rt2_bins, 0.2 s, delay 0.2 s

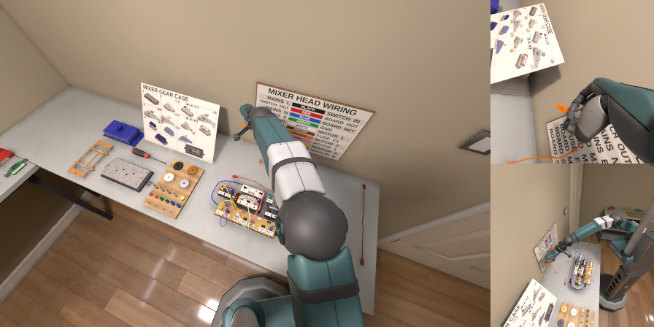R 44 795 260, 15 24 -96, -22 95 20, 0, tips 18 39 107, 19 51 108, 7 46 62. Base. Head 82 58. Camera -50 241 855, 7 52 -85, 99 -14 0

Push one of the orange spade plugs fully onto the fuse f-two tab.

0 146 104 115 133 114 133 254 128 128 128 128 128 128 128 128 128 128 128 128 128 128
